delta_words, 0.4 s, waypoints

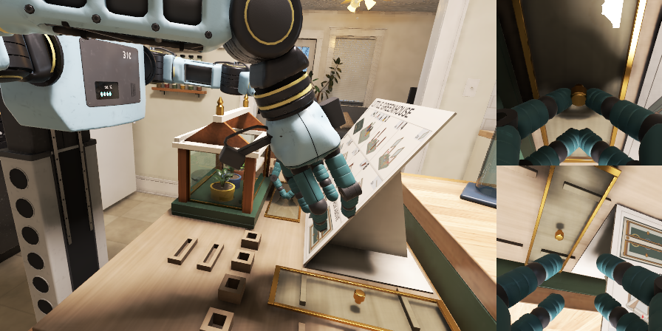R 107 142 301, 46 88 10, -17 -2 99, 25, tips 19 -20 131, 19 21 131, -19 21 131, -19 -21 131. L 115 259 609, -7 97 -25, 97 0 -24, 6, tips 19 11 130, 19 -12 131, -19 -5 130, -19 5 130. Base. Camera 295, 2 30 95, 100 -7 0

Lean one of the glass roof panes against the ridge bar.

R right 51 down 74 near 19 tipnear 1 cw 23 tipleft 3 close 1i500500500m500501500r500499500 L right 26 up 87 away 15 cw 3 tipleft 1 close 6t500476486i500536475m500531475r500468475 B500500500
